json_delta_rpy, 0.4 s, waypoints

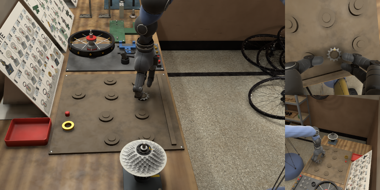R 475 -702 43, 0 1 -100, -88 -48 -1, 47, tips 0 -36 158, 15 34 160, -15 34 160. Base. Camera 1137 -88 728, -58 -53 -62, -70 71 4

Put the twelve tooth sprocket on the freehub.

{"arm": {"position": {"x": -2.8, "y": -3.3, "z": -35.0}, "rotation": {"roll": -0.5, "pitch": 0.1, "yaw": 1.1}, "thumb": {"thumb_x": 0.0, "thumb_y": -0.1, "thumb_z": 0.0}, "index": {"index_x": 0.0, "index_y": 0.1, "index_z": -0.1}, "middle": {"middle_x": 0.0, "middle_y": 0.1, "middle_z": -0.1}}}
